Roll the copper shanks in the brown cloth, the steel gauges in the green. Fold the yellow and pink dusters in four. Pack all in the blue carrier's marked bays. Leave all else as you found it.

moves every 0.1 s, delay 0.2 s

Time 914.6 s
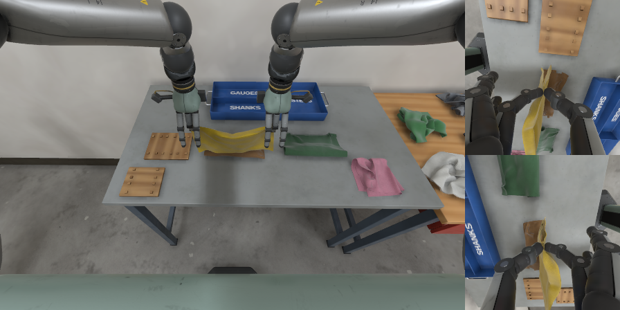C555 R534618366500600502501502400000t500492643i523578645m500510644r477577645e583521315 L469617366500600502499498600000t500511644i523422645m500494644r477422645e420521315 E500554

hold
hold
hold
R500499496e498498500 L500499495
R500499492 L500499491
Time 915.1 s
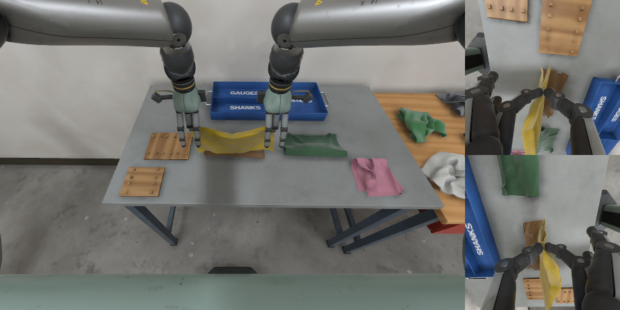C555 R534618366500600502501502400000t500492643i523578645m500510644r477577645e583521315 L469617366500600502499498600000t500511644i523422645m500494644r477422645e420521315 E500554

R501499485 L500499486
R501499480 L500499480
R501499475 L499499475
R501499472 L499500472e488496494
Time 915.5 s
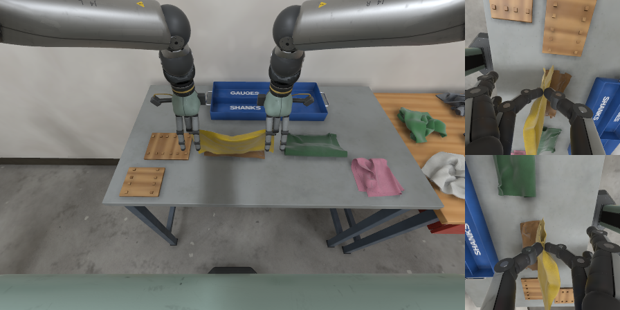C555 R534618362500600502501502400000t500492643i523578645m500510644r477577645e585519314 L469618362500600502499498600000t500511644i523422645m500494644r477422645e418520314 E500554

R501500470 L499500469
R501500468 L500500467
R501500466 L499500466499501499500
R501500467e510496494 L499500467
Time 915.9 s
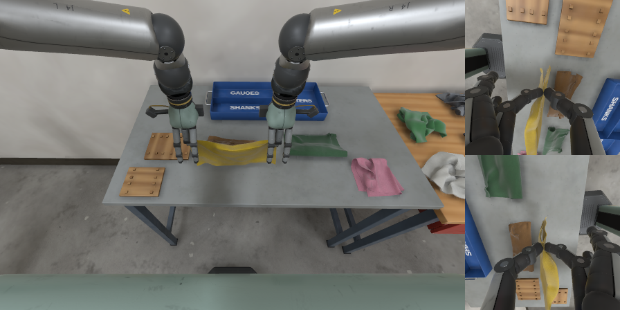C555 R535618350501600502500502400000t500492643i523578645m500510644r477577645e591519311 L469618350500600502499498600000t500511644i523422645m500494644r477422645e412519311 E500554

R501501468 L500500468500500500500
R501500470 L500501469
R501500471499500500500 L500501471499500500500
R501501473 L500501473e495499497
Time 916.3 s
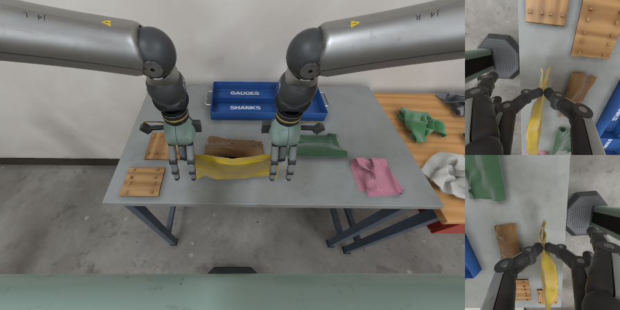C555 R535619336500600502500502400000t500492643i523578645m500510644r477577645e596517309 L469618336500600502500498600000t500511644i523422645m500494644r477422645e406519309 E500554

R500503472498500501500 L500503472498500500500e497499498
R500504472497500501500 L499504471497500500500
R501506472497500500500 L499505472497500500500
R501507473497500499500 L500506473497500500500
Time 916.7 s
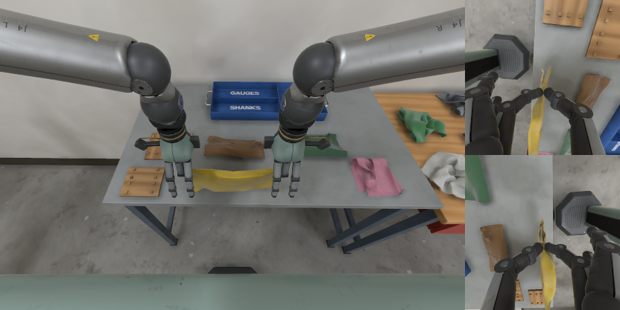C555 R535620324500600500500500400000t500492643i523578645m500510644r477577645e600518307 L469620324500600500500500600000t500511644i523422645m500494644r477422645e403518307 E500554

R500507475497500500500 L500508475497500500500
R500508479497500500500 L500509479497500500500
R501512483497500500500 L500512483497500500500
R500515487498500500500 L500515487498500500500
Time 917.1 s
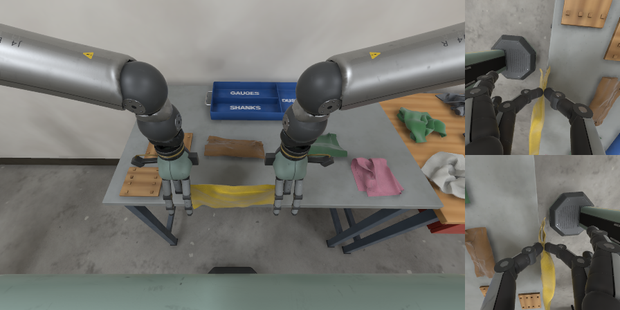C555 R535623313500600496500496400000t500492643i523578645m500510644r477577645e601520308 L468623313500600496500504600000t500511644i523422645m500494644r477422645e402520308 E500554

R500521489498500500500e496512507 L500521489498500500500e504512507
R500524490498500500500e495515508 L500524490498500500500
R500524492498500500500e496516507 L500524493
R500521496 L500522496499500500500
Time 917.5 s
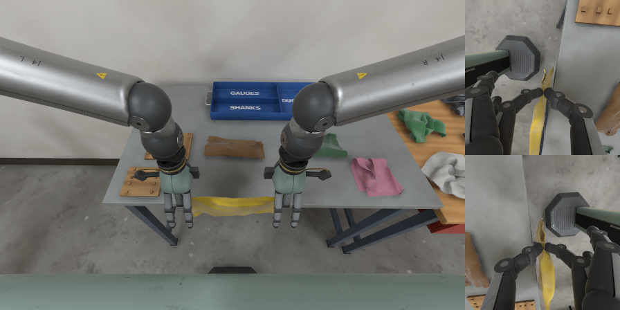C555 R535632308500600493500493400000t500492643i523578645m500510644r477577645e600525310 L469631308500600493500507600000t500511644i523422645m500494644r477422645e403525310 E500554

R500515505 L500516505
R500510514 L500510514
R500508522 L500507522
R500507526 L500507526
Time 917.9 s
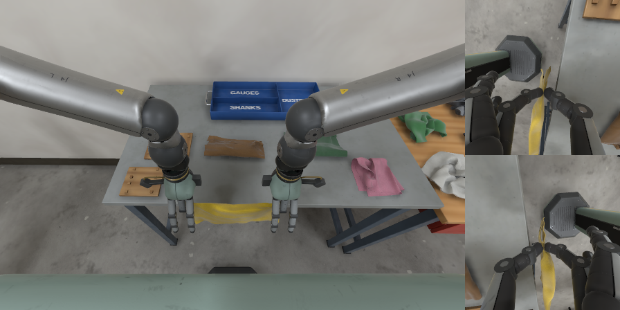C555 R535640309500600491500491400000t500492643i523578645m500510644r477577645e598530312 L469639309500600491500509600000t500511644i523422645m500494644r477422645e405531313 E500554

R500507526499500500500 L500507526
R500507524498500500500 L499507524499500500500
R499508523498500500500 L499508523498500500500e509503505
R499508522497500500500 L500508522497500500500
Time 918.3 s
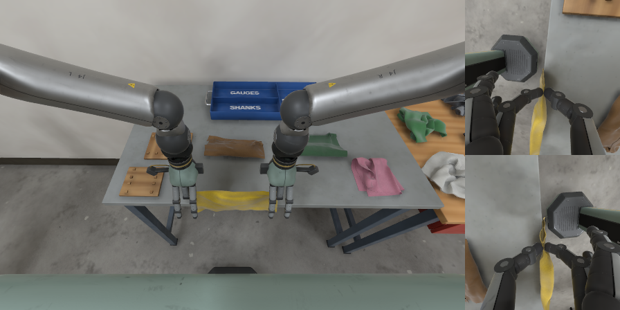C555 R535643320500599490500490401000t500492643i523578645m500510644r477577645e597533314 L469643320500600491500509600000t500511644i523422645m500494644r477422645e406534314 E500554

R500508522497500500500 L501507522497500499500
R500508523497500501500 L500508523496500500500
R499508523496500501500e486504506 L500509523496500500500
R500508522496500500500e482504507 L500508523496500500500
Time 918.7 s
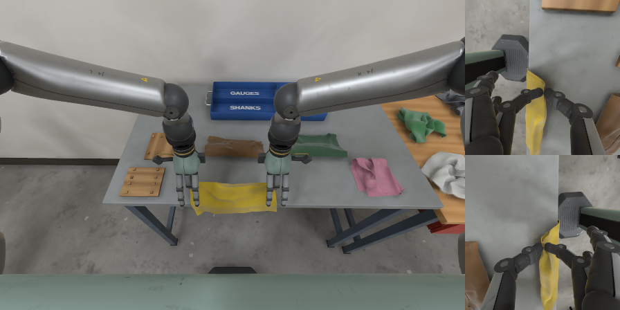C555 R535647330500599485500485401000t500492643i523578645m500510644r477577645e593536316 L469647330501599485500515599000t500511644i523422645m500494644r477422645e410536316 E500554

R500508522496500499500 L500508522496500500500
R500508522496500500500 L500509522496500500500
R499509524496500500500 L500510524496500500500
R499510525496500500500 L500509525496500500500
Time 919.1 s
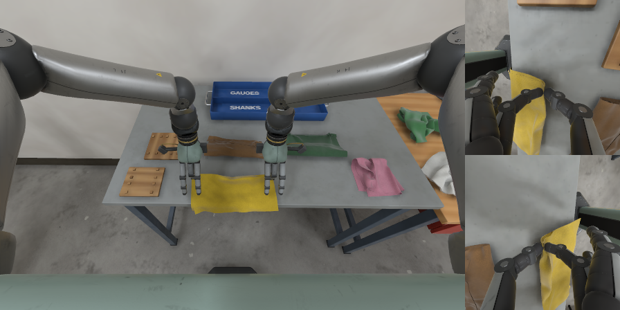C555 R535651341500598478500478402000t500492643i523578645m500510644r477577645e586539319 L469651340500598478500522598000t500511644i523422645m500494644r477422645e417539319 E500554

R500509523496500500500 L500508523497501500500
R500507519497500500500 L500507518498500500500
R500504510 L500504510499500500500
hold
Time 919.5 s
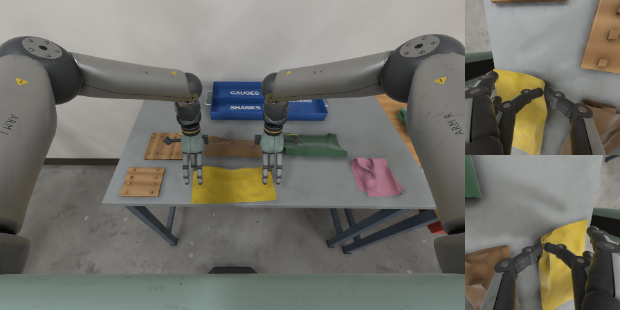C555 R535655351500596471500471404000t500492643i523578645m500510644r477577645e576544321 L469655351500596472500528596000t500511644i523422645m500494644r477422645e427544321 E500554

hold
hold
hold
hold
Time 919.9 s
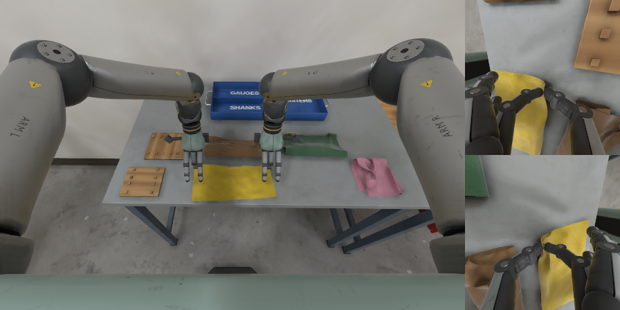C555 R535656353500596471501471404000t500492643i523578645m500510644r477577645e572545322 L469656353500596471500529596000t500511644i523422645m500494644r477422645e430546322 E500554

hold
Lt500489495m500515493
R500499499t500511495m500485493r500501500 L500499499t500490496m500514494
R500499500t500507497i500506497m500489496r500507497 L500499500t500493497i500494497m500509496r500494497
R500499500t500498500i500516491m500498500r500514492 L500499501t500499500i500483491m500500501r500484491
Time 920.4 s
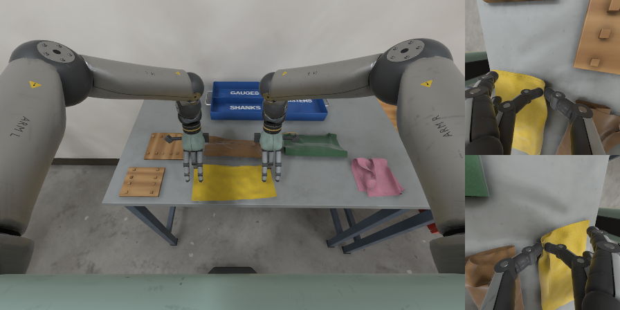C555 R535656353500596471500471404000t500492643i523578645m500510644r477577645e572545322 L469656353500596471500529596000t500511644i523422645m500494644r477422645e430546322 E500554

R500500501501500500500t500491501i500518489m500505502r500517490 L500500501501500500500t500505501i500480488m500491502r500482489
R500500502502500500500t500492501i500517489m500504502r500516489 L500500501t500504501i500485490m500492502
R500499501502500500500t500490501i500512491m500508502r500513490 L499500501502499500500t500507501i500490492m500490502r500489492
R500499501502500500500t500496501m500503501 L500499501t500503501m500497501r500492494
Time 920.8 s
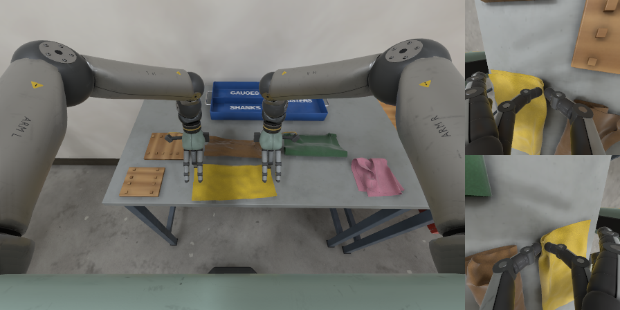C555 R535657354500596472501472404006t500488644i523593636m500512645r477593637e572545322 L469656354500596472501528596005t500513644i523406636m500490645r477407636e430546322 E500554

R500499501502500500500t500495500m500505500 L500499501502500501500t500505500m500496500
R500499501502500500500t500498500i500502498m500502500 L500499501503500501500t500502500i500498498m500499500
R500499500503500500500t500495500m500505500 L500499500503500500500t500505500m500495500
R500498499504500500500t500498500m500502500 L500498499503500500500t500502500m500498500
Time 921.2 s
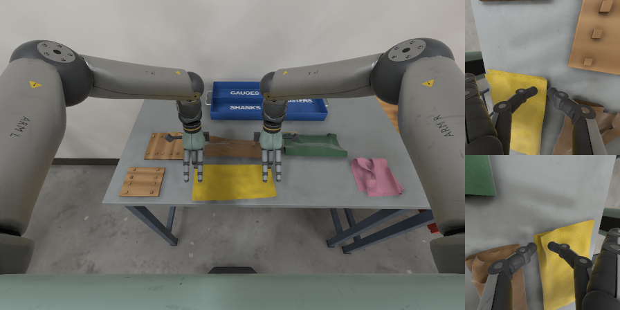C555 R535656355500597474500474403018t500481645i523601631m500517646r477602629e573545322 L469656355500597475500525597016t500518645i523398630m500484647r477397629e430546322 E500554

R500491498505500500500t500495500m500505500 L500491498505500500500t500504500m500496500
R500484497507500500500t500498500m500502500 L500483497507500500500t500501500m500499500
R500481496507500500500t500495500m500505500 L500481497507500500500t500504500m500496500
R500483496505500500500t500494500m500506500 L499484496505500500500t500507500m500493500
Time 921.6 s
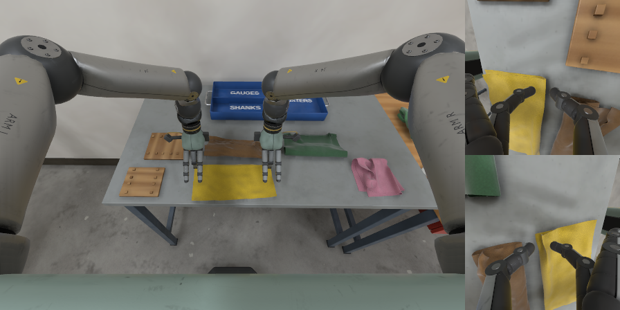C555 R535654355500598481500481402026t500477645i523601631m500521646r477602629e576543321 L469654355500598481500519598023t500521645i523398629m500480647r477397629e427544321 E500554

R500491498t500494500 L500490498t500508500m500492500
R500497500
R500500500500500500500 L500500500500500500500
Lm500499500
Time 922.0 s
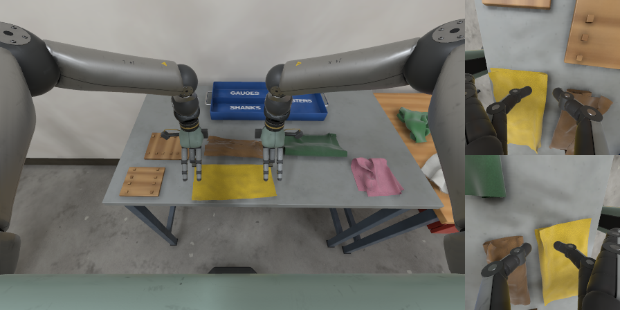C555 R535649355500599487500487401037t500472645i523601631m500527647r477602629e581538320 L469648355500599487500513599036t500527645i523397629m500473647r477397629e421539320 E500554

Rt500499500m500501500
R500498498500499500500 L501498496501498500500
R499498499500496500500t500499500m500501500 L501498494501496500500t500501500m500499500
R498499499500493501500m500501500 L501499491502493500500
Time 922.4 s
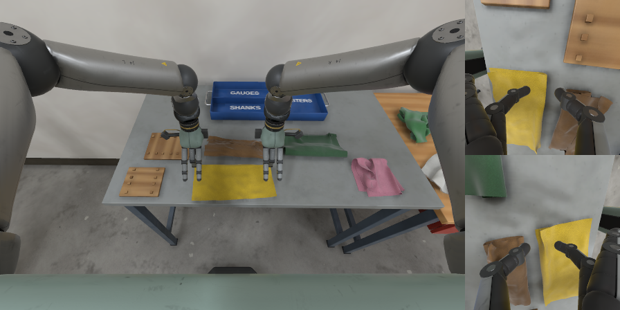C555 R535649355500599487501487401040t500470645i523601631m500528647r477602629e581538320 L469649354500599487499513599040t500530645i523397629m500472647r477397629e421539320 E500554

R497499500500490501500t500499500m500501500 L502499488503490501500t500501500
R496498500500488501500m500501500 L503498485503487501500t500501500m500499500
R495497501501486502500t500499500m500501500 L504498483504485501500t500501500m500499500
R495497501501484502500t500499500m500501500 L504498482504484501500t500501500
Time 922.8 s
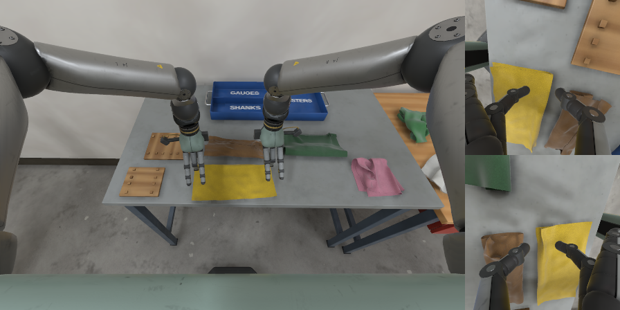C555 R534649355501599487513487402042t500469645i523601631m500529647r477602629e580537320 L470648351500600491487509599042t500530645i523397629m500471647r477397629e418539319 E500554

R494497500500483502500t500498500m500501500 L504498481504483501500t500502500m500499500
R493498500500482502500t500499500m500501500 L505498481504483500500
R493499500500482503500t500499500m500501500e492503502 L506499481505482500500m500499500
R494499500500484503500t500499500m500501500e494505502 L506499484504483501500m500499500
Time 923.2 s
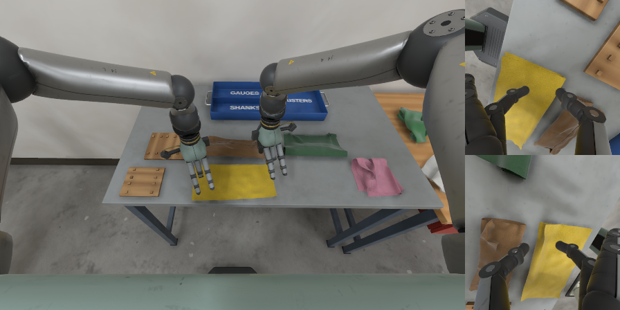C555 R531648356501599488537488408044t500468645i523601631m500530647r477602629e577536320 L471648343501600498462503593044t500532645i523397629m500470647r477397629e413540317 E500554

R494499499500485502500m500501500 L507499485503484501500t500501500m500499500
R493499499500485502500t500499500m500501500 L508499486503485500500m500499500
R492499499499485502500t500499500m500501500e490504502 L507500486503485499500t500501500m500499500
R491500498499484502500t500499500m500501500 L508501487502484499500
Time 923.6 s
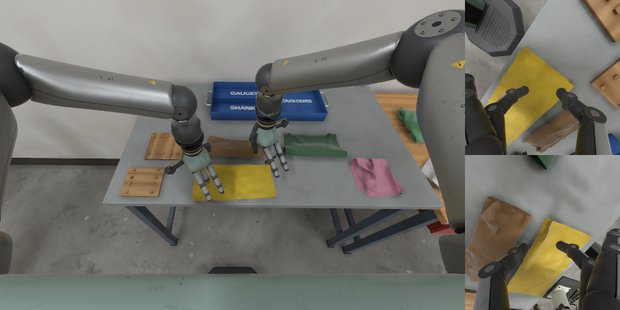C555 R528648356500599488559490420045t500468645i523601631m500531647r477602629e574536321 L474648337500600504440497580045t500532645i523397629m500469647r477397629e411542317 E500554

R490501497499484502500t500499500m500501500 L509502487502484499500t500501500m500499500
R490500498499485503500t500499500e489505502 L511502488502485499500
R490501498499485503500t500499500m500501500e492509502 L512502488502485499500t500501500m500499500
R489502497499484502500t500499500e489507502 L513502489502484499500m500499500
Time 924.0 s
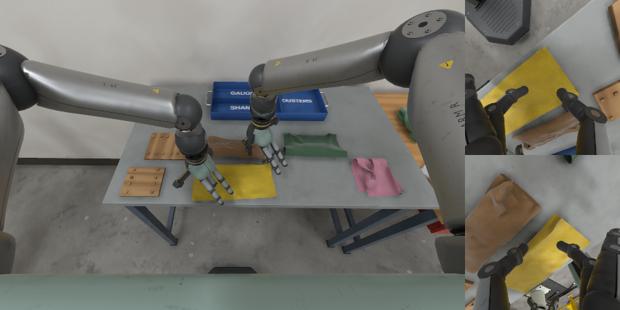C555 R524648356500599486577491437047t500467645i523601631m500531647r477602629e571536321 L478649332501600508423496563047t500533645i523397629m500469647r477397629e412544317 E500554

R488502496499484502500t500499500m500501500 L514503490502484499500t500501500m500499500
R487502496499485502500t500499500m500501500 L514503492502484499500t500501500m500499500
R485502496500484502500 L515504493502484499500
R481504495500483503500 L520504496503483498500e521506506
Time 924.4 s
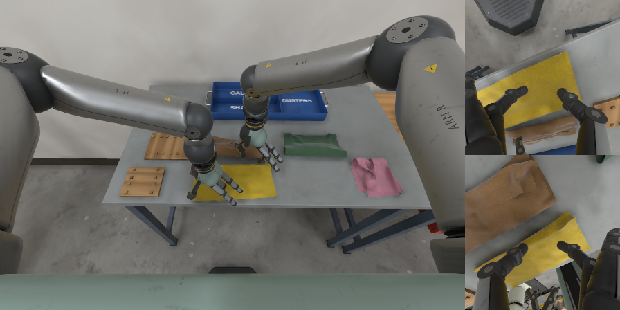C555 R519649355500599485590493457048t500466645i523601630m500532647r477602629e567538322 L483650328500599511410496543048t500534645i523397629m500468647r477397629e417547319 E500554

R479506493500483504500 L524506497502483498500e524507506
R476508490500483504500 L528507497502482497500e526511505
R475508490500483504500 L529508497502483497500e527511504
R479507492500487503500 L523506497502487498500e526503503
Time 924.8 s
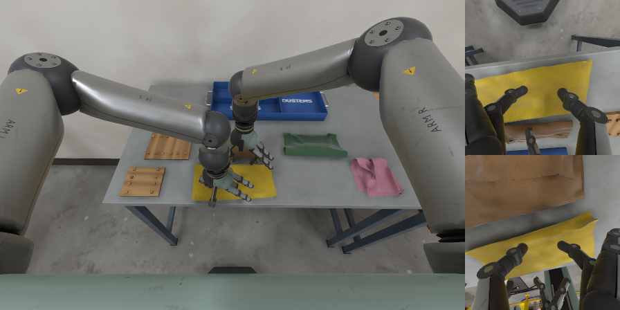C555 R510652353500599485598497481049t500466645i523601630m500533647r477602629e560539322 L493653327500599514402497518049t500534645i523397629m500467647r477397629e426550322 E500554

R485505494500491502500 L516503498501491499500e521496502
R492502496500495501500 L508501499e511495501
L503500499e502498501
L500500499500500500500e498500501
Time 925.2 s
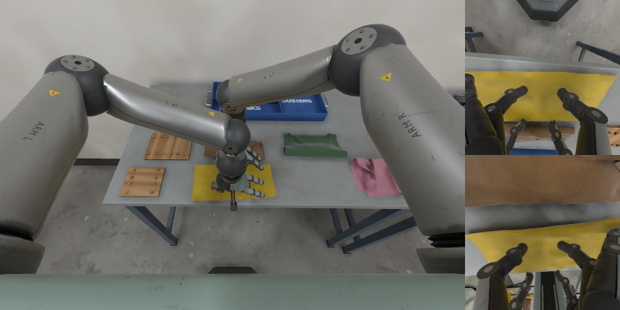C555 R502655350499599484600501499049t500466645i523601630m500533647r477602629e552541322 L502655326500599516400500500049t500534645i523397629m500467647r477397629e437552323 E500554

Le500500500
hold
R501501498
R502502499 L501501498
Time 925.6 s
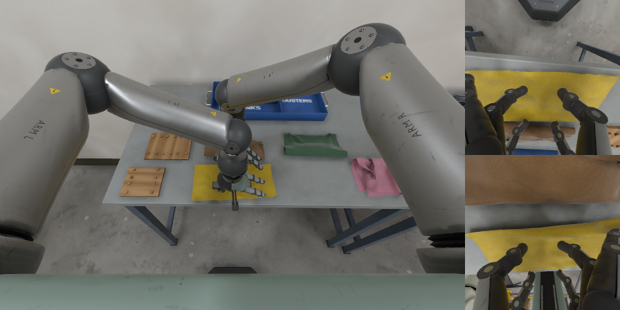C555 R502655350499599484600501500049t500466645i523601630m500533647r477602629e552540322 L502655326500599516400500500049t500534645i523397629m500467647r477397629e438551323 E500554

R503504499e502510501 L503504498
R503506499 L504505498
R503506499501500501500 L504504498501500500500
R502503500 L503502498
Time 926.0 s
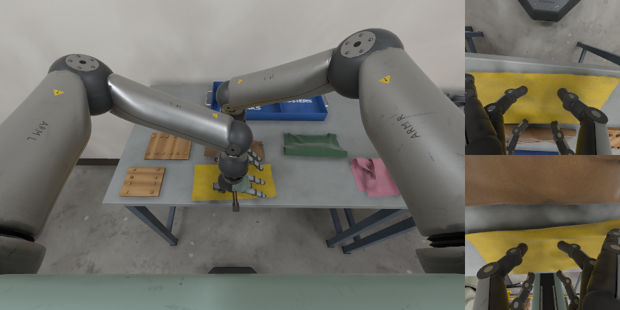C555 R502656350499599484600501500049t500466645i523601630m500533647r477602629e553542322 L502657326500599515400500500049t500534645i523397629m500467647r477397629e439552323 E500554

R501500499500500500500
hold
hold
R500501499 L499501499
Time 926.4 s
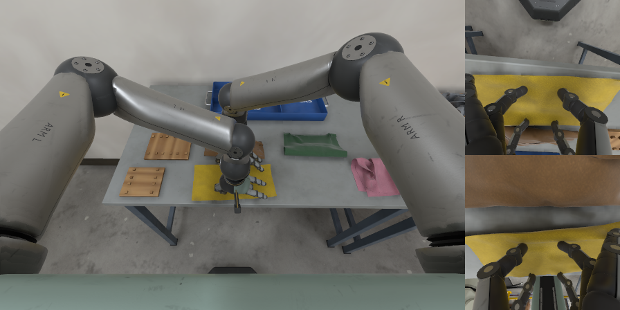C555 R503658351498599485600502500049t500466645i523601630m500533647r477602629e554544323 L503658325500599516400500500049t500534645i523397629m500467647r477397629e440553323 E500554

R500504499 L500503499
R500506498 L500506499
R499507499 L500506499499500500500
R499506499 L500505499
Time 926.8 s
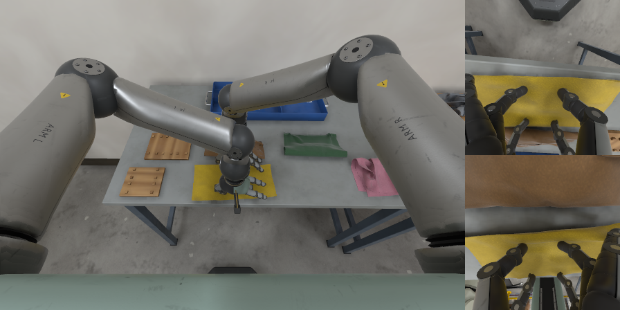C555 R503659350498599485600502500049t500466645i523601630m500533647r477602629e553544323 L503659326500599516400500500049t500534645i523397629m500467647r477397629e440553323 E500554

R500504499 L500504499
L499503499
R500502499
R500502499499500501500 Lm500498501
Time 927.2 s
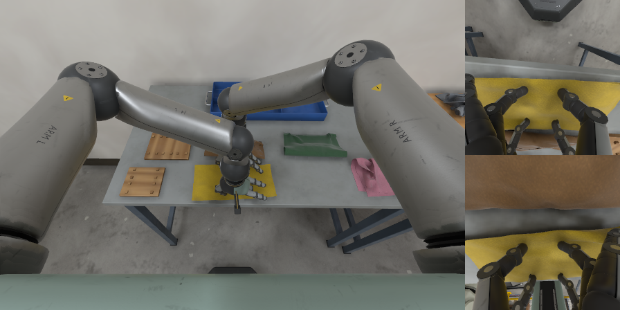C555 R503661351499599485600501500049t500466645i523601630m500533646r477602629e553546323 L504660326500599516400500500049t500534645i523397629m500468646r477397629e440555323 E500554

Rt500499500
hold
R500502498500500500500
Rm500501501 L499503499m500497501
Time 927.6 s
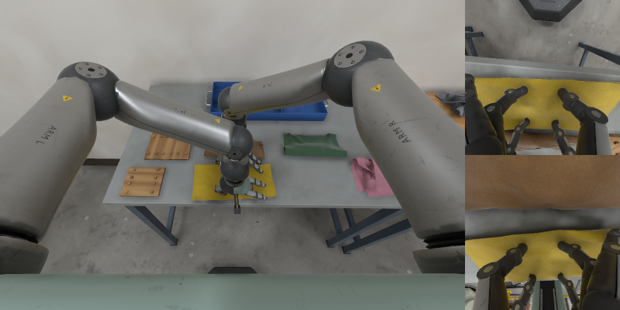C555 R503661351498599484600502500049t500466645i523601630m500533646r477602629e552546323 L503660326500599516400500500049t500534645i523397629m500468646r477397629e440555323 E500554

R500503499500500499500 L499503499500500500500t500501500
hold
R500504498500499499500 L498504499m500497502
Rm500500501
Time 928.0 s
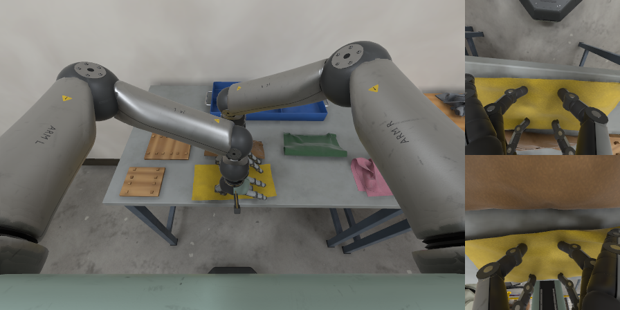C555 R503661351499599484600501500050t500466645i523601630m500533646r477602629e551547323 L503660326501599516400501500049t500534645i523397629m500468646r477397629e440555324 E500554

Lm500497502
Rt500498501 L499504499
Rm500500501
Rt500501501i500501499m500499501 Lt500499500m500500501
Rt500503500m500494499r500500501 Lt500496499i500501501m500506499
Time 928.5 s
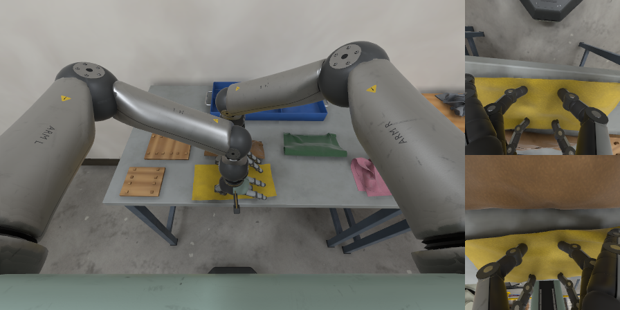C555 R503661351500599484600500500049t500466645i523601630m500533647r477602629e551547323 L503660326501599516400501500049t500534645i523397629m500468647r477397629e439555324 E500554

Rt500509498i500498501m500486497r500496504 Lt500492499i500505504m500512498r500503503
Rt500514497i500495504m500479495r500494505 Lt500489498i500506505m500517496r500507506
Rt500515497i500493505m500481495r500492506 Lt500488498i500506505m500516496r500508506
Rt500511499i500495504m500490498r500493505 Lt500490499i500506505m500511498r500507506
Rt500506500i500497502m500498501r500493505 Lt500494500i500506505m500503501r500506505
